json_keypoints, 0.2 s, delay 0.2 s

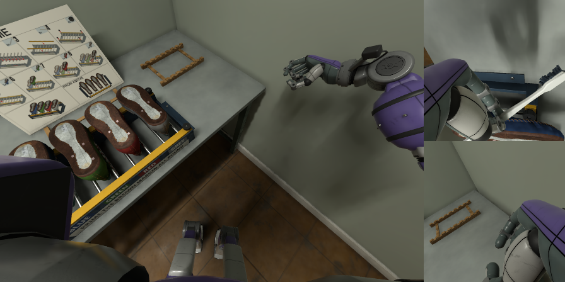R 544 -183 192, -13 81 -57, 99 12 -5, 13, tips 17 27 107, 17 67 108, 6 44 74, -10 40 66. L 94 641 157, 91 -35 -24, 37 38 85, 0, tips 15 -38 124, 20 -53 125, 3 -52 125, -13 -52 121. Base. Head 6 63. Camera 132 5 535, 45 5 -89, 10 -100 0
{"right": {"points": [559.6, -280.1, 260.7, 527.9, -184.9, 192.9, 560.4, -181.0, 191.2], "thumb": [17.1, 27.4, 106.6], "index": [17.4, 66.6, 107.9], "middle": [6.4, 43.7, 74.3], "ring": [-10.0, 40.3, 66.1]}, "left": {"points": [-14.3, 683.3, 185.2, 98.0, 644.8, 165.2, 90.6, 637.2, 148.3], "thumb": [15.1, -38.1, 123.5], "index": [20.2, -52.6, 125.0], "middle": [2.8, -52.3, 124.8], "ring": [-12.5, -51.9, 120.8]}, "base": [0.0, 0.0, 0.000], "head": [0.099, 1.099]}

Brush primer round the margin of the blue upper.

{"right": {"points": [559.2, -278.8, 261.2, 527.6, -183.7, 193.2, 560.1, -179.8, 191.5], "thumb": [17.1, 27.5, 106.6], "middle": [6.4, 43.8, 74.4], "ring": [-10.0, 40.3, 66.2]}, "left": {"points": [-14.6, 684.5, 184.5, 97.7, 645.9, 164.6, 90.3, 638.3, 147.6], "thumb": [17.8, -73.1, 104.6], "index": [19.3, -29.0, 112.2], "middle": [4.0, -44.9, 121.3], "ring": [-12.2, -49.7, 119.9]}, "base": [0.2, -0.2, 0.000], "head": [0.100, 1.098]}
